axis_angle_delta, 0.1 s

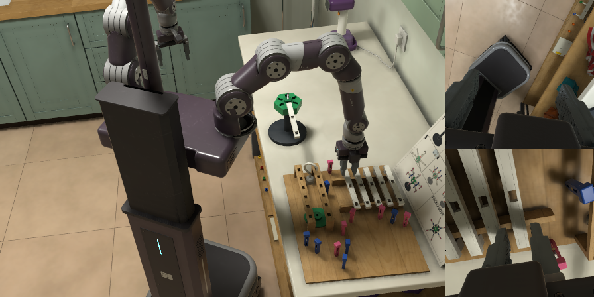R 236 -516 84, 0 2 -100, -46 89 1, 27. L 412 218 274, 0 0 -100, 64 -77 0, 94. Base. Camera -1031 -707 1363, 65 34 -68, 40 -91 -7

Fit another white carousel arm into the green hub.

right position: -0.2 -0.3 -0.3; rotation: -0.96 0.27 0.01 0.6
left position: 0.0 0.0 0.0; rotation: 0.50 -0.82 0.26 0.1
base: 0.0 0.0 0.0
